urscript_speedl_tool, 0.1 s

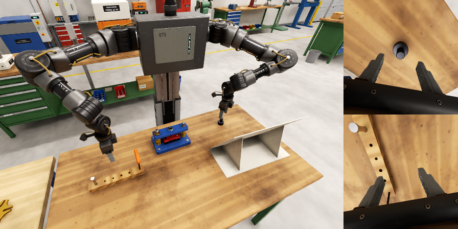R -306 642 471, 0 100 1, -37 -1 93, 68. L 336 686 812, 0 100 0, 62 0 78, 65. Base. Camera 1624, -1 64 76, 100 1 0

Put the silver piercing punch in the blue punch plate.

speedl(in_tool([0.222, -0.141, 0.030, 0.00, 0.00, 0.00]), a=5) # right
rq_move(97) # right
speedl(in_tool([0.000, 0.000, 0.000, 0.00, 0.00, 0.00]), a=5) # left
rq_move(104) # left
set_base([0.000, 0.000, 0.00])
